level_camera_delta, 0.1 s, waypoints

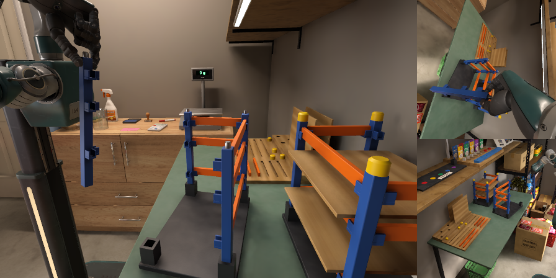R -232 -10 451, 34 85 -40, 57 16 81, 3, tips 14 35 124, 16 62 125, 6 45 63, -10 43 56, -22 41 51. Base. Camera 400, -1 31 95, 100 2 0

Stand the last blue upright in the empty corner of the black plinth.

R565535478499480502498t504530486i506469484m500499500r500500500l501499500 B500500500
